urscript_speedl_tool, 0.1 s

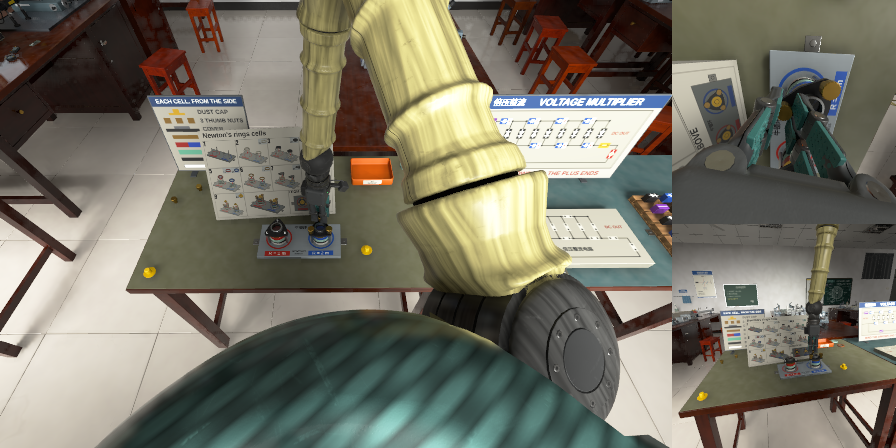R -50 751 589, 0 100 -1, -24 -1 -97, 16. Base. Head -38 54. Camera 833, 0 81 59, 100 0 0

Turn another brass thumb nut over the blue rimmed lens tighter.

speedl(in_tool([0.000, 0.000, 0.000, 0.03, -0.02, 2.02]), a=5)
rq_move(254)
set_base([0.000, 0.000, 0.00])
set_head([0.00, 0.00])
